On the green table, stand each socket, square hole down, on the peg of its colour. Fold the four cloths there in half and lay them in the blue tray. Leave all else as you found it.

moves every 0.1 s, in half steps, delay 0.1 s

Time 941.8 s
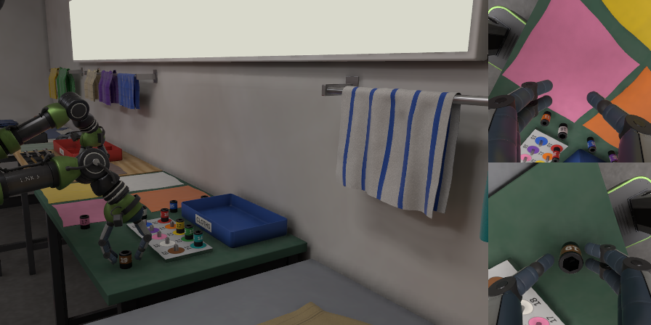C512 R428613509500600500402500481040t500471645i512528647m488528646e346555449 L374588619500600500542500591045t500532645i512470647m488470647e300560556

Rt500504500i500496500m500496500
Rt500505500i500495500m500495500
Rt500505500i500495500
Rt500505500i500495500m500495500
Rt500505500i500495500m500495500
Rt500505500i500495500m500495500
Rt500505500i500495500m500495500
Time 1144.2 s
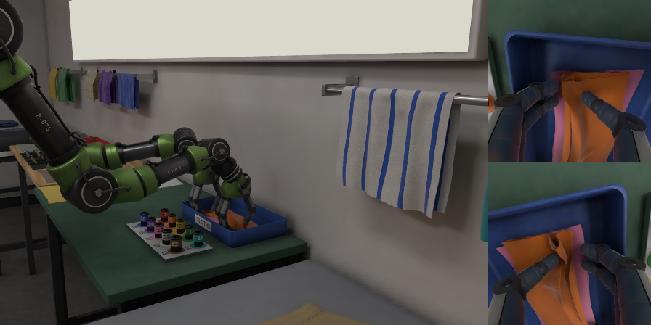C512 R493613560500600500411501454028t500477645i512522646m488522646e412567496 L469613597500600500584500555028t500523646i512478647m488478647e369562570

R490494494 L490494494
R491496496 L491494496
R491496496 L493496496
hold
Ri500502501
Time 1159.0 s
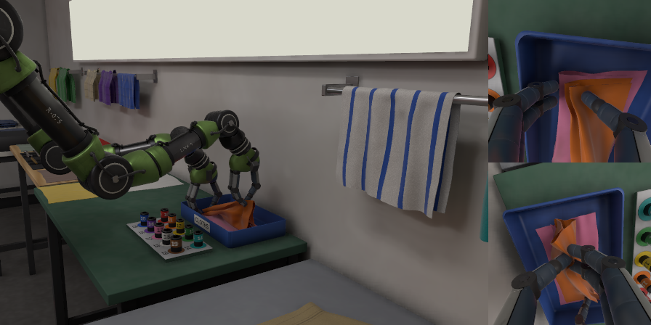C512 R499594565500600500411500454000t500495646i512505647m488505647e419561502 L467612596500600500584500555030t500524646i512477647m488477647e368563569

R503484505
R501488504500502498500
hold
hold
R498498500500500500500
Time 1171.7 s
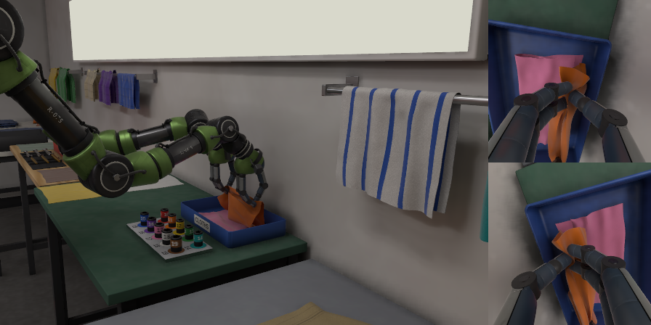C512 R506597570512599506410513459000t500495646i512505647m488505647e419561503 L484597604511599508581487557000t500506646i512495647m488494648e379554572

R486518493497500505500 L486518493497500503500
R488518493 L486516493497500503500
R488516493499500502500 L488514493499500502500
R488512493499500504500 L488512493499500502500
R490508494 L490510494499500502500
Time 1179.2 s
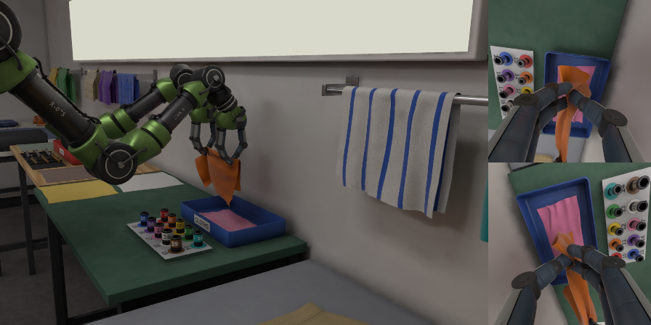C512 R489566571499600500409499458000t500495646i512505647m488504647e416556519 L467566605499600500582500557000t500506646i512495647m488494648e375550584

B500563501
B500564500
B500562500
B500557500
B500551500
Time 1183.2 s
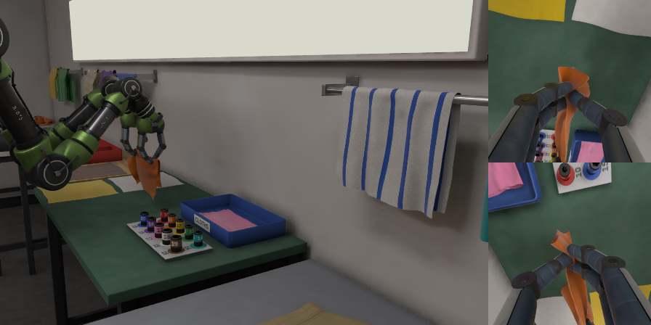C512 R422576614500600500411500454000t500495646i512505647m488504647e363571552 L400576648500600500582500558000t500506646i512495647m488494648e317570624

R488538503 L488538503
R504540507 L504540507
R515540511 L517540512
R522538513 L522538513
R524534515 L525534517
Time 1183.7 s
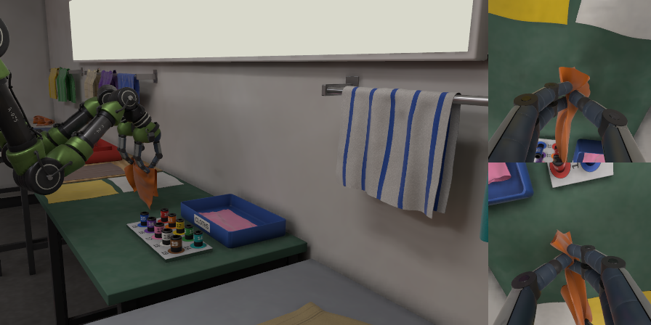C512 R420584615499600500412499453000t500495646i512505647m488504647e360573549 L398584649499600500582501558000t500506646i512495647m488494648e311573623

R527532516 L525532517
R527530518 L527530518
R529530518 L529530518
R529528518 L529530520
R529528520 L529528520
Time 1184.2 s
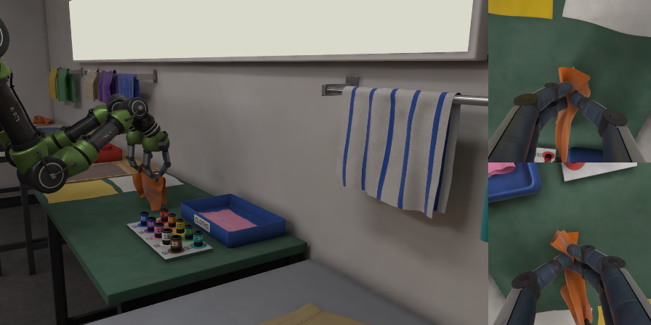C512 R426592619499600500412499453000t500495646i512505647m488504647e362572550 L404592654499600500582501558000t500506646i512495647m488494648e314572624

R529528520 L529528520
R529528520 L529526520
R529526520 L529526520
R529524520 L529526520
R529524520 L529526520
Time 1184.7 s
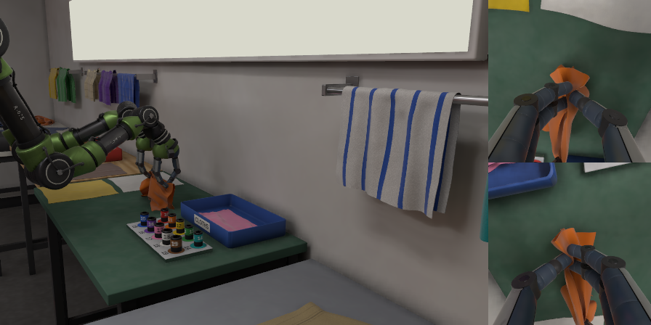C512 R433598624499600500412499453000t500495646i512505647m488504647e365570553 L411598658499600500582501558000t500506646i512495647m488494648e318570626

R532524521 L531524519
R532524521 L531524519
R532524521 L532522521
R531524519 L532524521
R532522521 L532522521
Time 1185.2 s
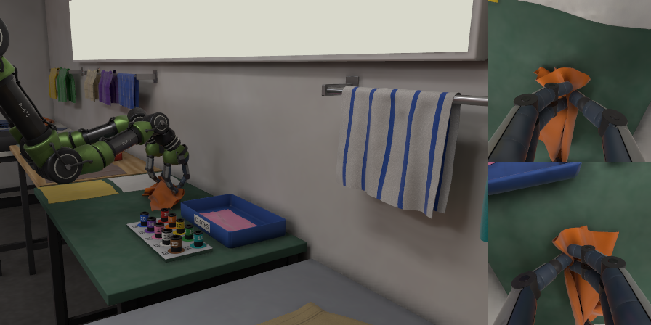C512 R441605629499600500412499453000t500495646i512505647m488504647e370567557 L419605663499600500582501558000t500506646i512495647m488494648e323567629

R534520521 L532520521
R534518523 L534518523
R534518523 L534518523
R534516523 L534516523
R536516522 L534514523
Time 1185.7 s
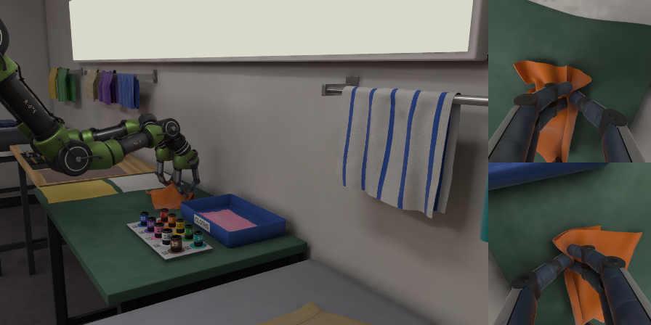C512 R449610634499600500412499453000t500495646i512505647m488504647e376562563 L427610668499600500582501558000t500506646i512495647m488494648e330562632

R534514521 L534514523
R532512521 L532514521
R527510518 L527512518
R520508514 L520506514
R512504507 L513504509
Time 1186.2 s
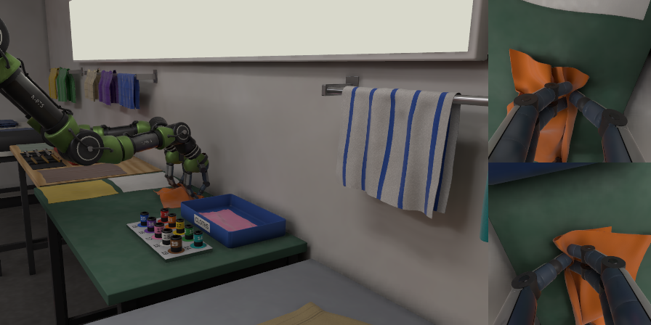C512 R456613639499600500412499453000t500495646i512505647m488504647e382556568 L434613673499600500582501558000t500506646i512495647m488494648e338555636

R505500503
hold
R500498498
hold
hold
Ri500479489m500478488 Lt500473483i500520489
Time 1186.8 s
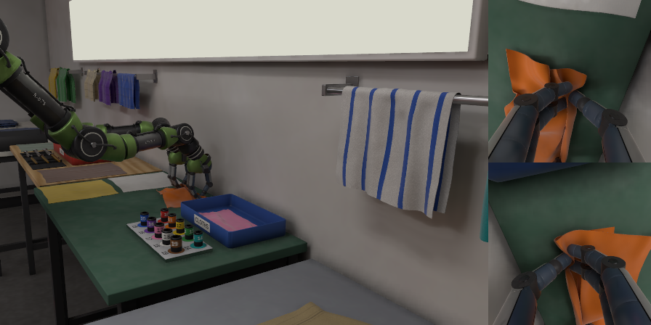C512 R459614641499600500412499453000t500495646i512505647m488504647e384554570 L437614675500600500582500558000t500506646i512495647m488494648e340553637

Rt500518489i500486492m500485492 Lt500481488i500513492m500515491
Rt500500496i500502497m500502497 Lt500499496i500498498m500499497
Rt500486499i500513499m500512499 Lt500514499i500487500m500487499
Rt500483501i500516501m500517500 Lt500517501i500484501m500485500
Rt500484502i500514502m500515501 Lt500516501i500486501m500486501
Rt500493501i500507501m500508501 Lt500507500i500493500m500493500
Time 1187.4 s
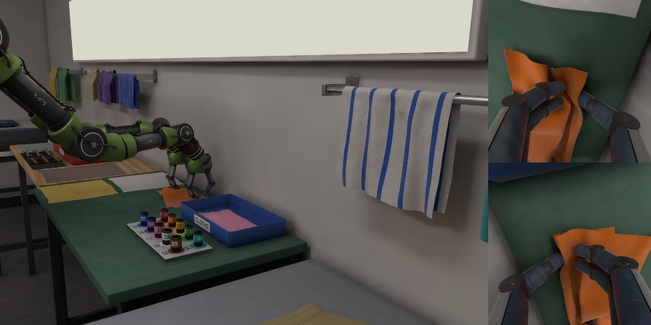C512 R459614641499600500412499453019t500481645i512517646m488517646e384554570 L437614675500600500582500558019t500519645i512483647m488483647e340554637

Rt500499500i500502500m500502500 Lt500501500i500498500m500498500
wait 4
R498494499 L498494500
R499488496500498498500 L498488500
R501478496 L497478503
R500470492500496498500 L493470504
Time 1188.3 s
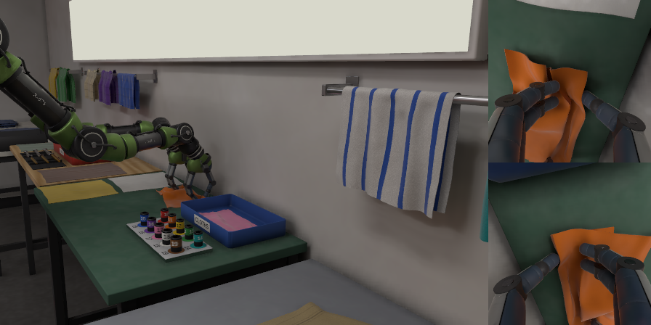C512 R459614641499600500412500453026t500478646i512521647m488521646e384554569 L437614675500600500582500558026t500522646i512479647m488479647e340553637

R498462490502496500500 L489462505
R495458487502496500500 L484458502
R486458483500496500500 L478458495
R476462479 L472462488
R468468477 L467466481
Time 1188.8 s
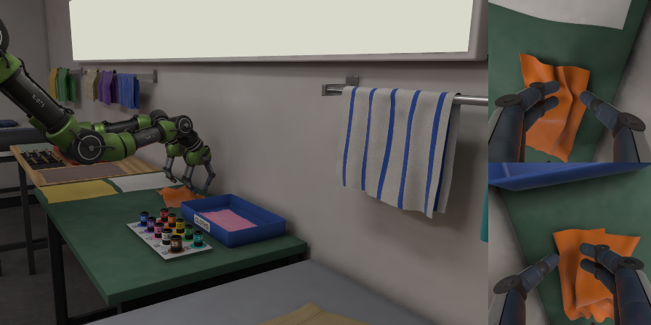C512 R459607639501600501413501451026t500478646i512521647m488521646e382557567 L435607676500600500582500558026t500522646i512479647m488479647e338555637

R466470477 L464472478
R463476476 L463474476
R463478476 L461478476500500500500
R461484474 L461482474
R461486474 L459486475
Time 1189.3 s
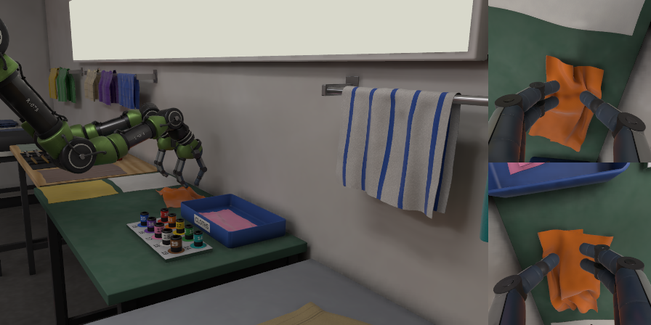C512 R451600633501600500413501450026t500478646i512521647m488521646e377562563 L427600671500600500582500558026t500522646i512479647m488479647e332561634

R459492473 L459492475
R459496473 L459496475
R461500474 L461498474
R466498479 L466500477
R475498483 L475500483
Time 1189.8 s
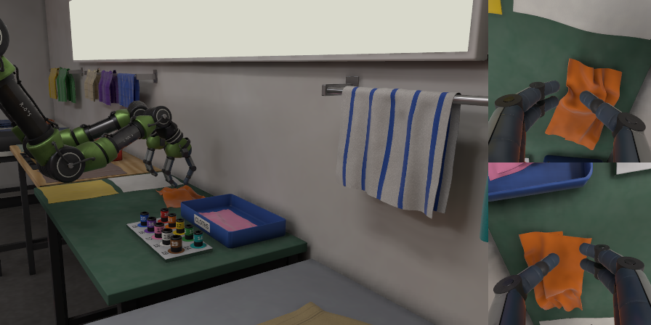C512 R443598628501600500413501450026t500478646i512521647m488521646e371567557 L419598666500600500582500558026t500522646i512479647m488479647e324566630

R483498490 L483500490
R490500494 L490500494
hold
hold
hold
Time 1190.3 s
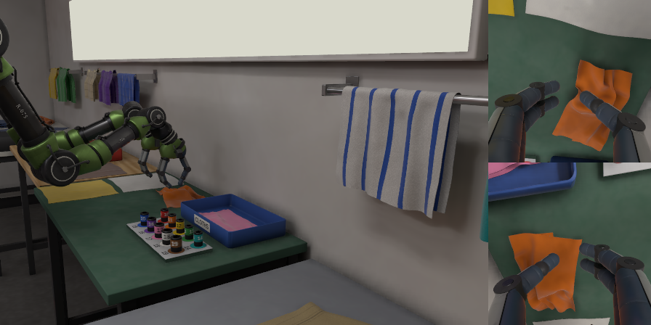C512 R439598625500600500413500450026t500478646i512521647m488521646e368569555 L414598663500600500582500558026t500522646i512479647m488479647e321568629

R498500500t500509500i500491500m500492500 L500500500501500498500t500491500i500508500m500508500
R497504503501500498500t500503499i500498499m500498499 L500504502t500497499i500502499m500502499
R494510508503500495500t500511496i500491497m500492497 L504510507503502495500t500489496i500509497m500509497
R490518511504500493500t500505500i500495500m500496500 L505516511505502495500t500495500i500505500m500505500
R487524515506500492500t500502501i500497501m500498501 L508522515506502492500t500498501i500503501m500503501
R483526516506500490500t500500502i500498501m500499502 L508526517506502490500t500499502i500502502m500502502
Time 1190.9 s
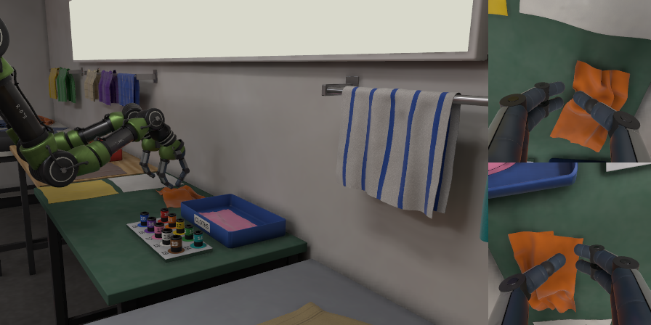C512 R438600627503600502413503450009t500487644i512513645m488514645e367569554 L415600664502600502582497557009t500512644i512486645m488486645e320568629

R484528518506500490500i500500501 L509528519506502490500t500497499i500502499m500502499
R486530518506500490500t500509496i500493497m500493497 L509530519506502490500t500488494i500510496m500510496
R487532515506500490500t500501500i500498500m500497500 L508530517506500490500t500497499i500503499m500503499
R489532513504500493500t500504499i500496499m500496499 L507532513506500492500t500495498i500505499m500505499
R494534508503500495500t500507497i500494498m500494498 L504534507t500493497i500506498m500506498
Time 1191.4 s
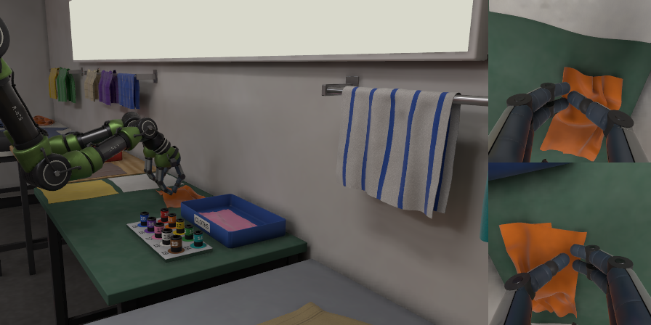C512 R435607631510599506414511450001t500492643i512509645m488510645e363571552 L418607669509599506582489556000t500505642i512493644m488493644e317570629

R495536503t500498501i500501501m500501501 L501534504t500506503i500497502m500497502
R496534501 L500532500501500498500
R498528499i500504502 L498528500
R498520499 L498522499
R500512498 L498514499
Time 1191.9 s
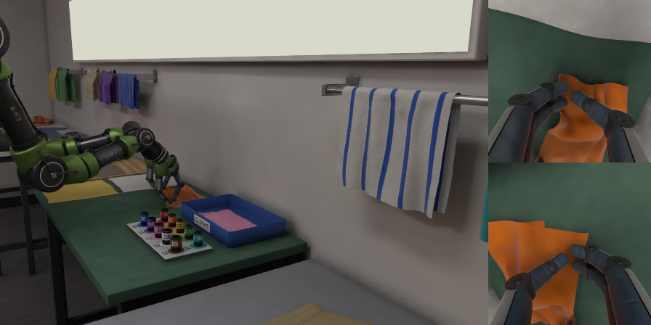C512 R435615632512599507414513450003t500490645i512509647m488510647e361572551 L419614670511599508582486555003t500511645i512491646m488491646e316570628

hold
hold
R498500500
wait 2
Ri500501500 L500500500498500500500
R500500500497500503500 L500500500495500505500
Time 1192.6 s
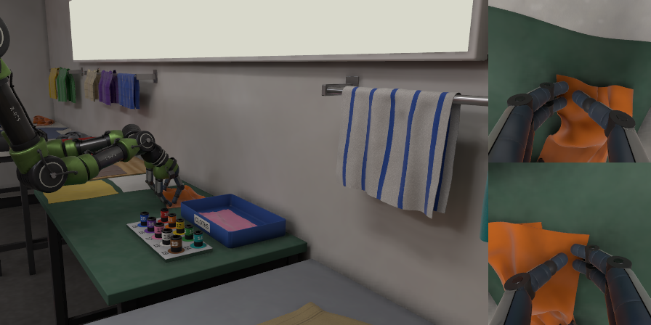C512 R435617632512599507414514450004t500489645i512510647m488510647e361572551 L419616670512599508582486555005t500512646i512490647m488490647e316570628

R500500500494500508500 L500500500492500510500
R500500500493500512500 L500500500491500513500
R500502500493500514500 L500500502491500513500
R500502500495500512500 L500500500492500510500
R500500498496500507500m500501500 L498500499496500507500
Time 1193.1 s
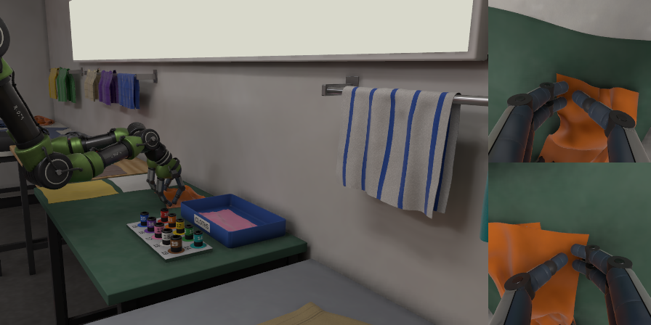C512 R435617632504600503414505450004t500489645i512510646m488510646e364570554 L419617670504600502583496556005t500512646i512490647m488490647e320568630

R497500497 L495502497
R495500495 L491502496
R489500490 L486502491t500499500
R485502487m500502501 L479502489t500499500
R480502484i500502501 L472502484
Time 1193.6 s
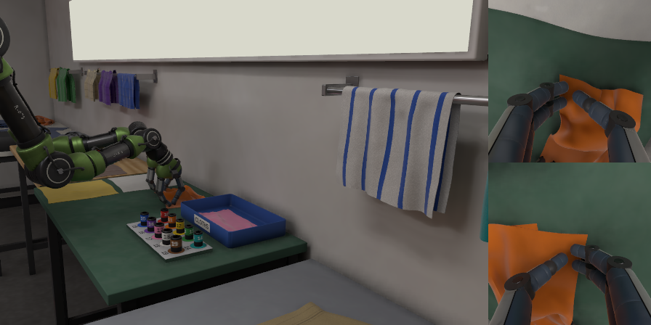C512 R434617632502600501414502450003t500489645i512509646m488510646e364570554 L418617670502600501583498556005t500512646i512490647m488490647e321568631

R477502483 L467502483
R477502481i500503501m500503501 L467502481
R476502479 L467502481
R476504479i500504501m500504501 L467502481i500498501
R474504479i500504502 L467502481i500497501m500498501
